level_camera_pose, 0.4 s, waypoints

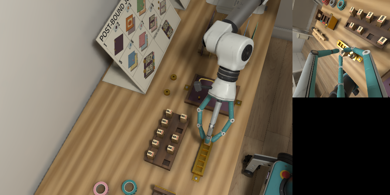R 123 863 352, -24 78 -58, 29 63 72, 18, tips 0 -14 198, 15 7 199, -14 6 199. Camera 966, -7 86 51, 100 8 0
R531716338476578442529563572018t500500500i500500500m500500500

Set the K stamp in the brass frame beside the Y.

R531724338476578443526562574003t500499500i495499499m506499499
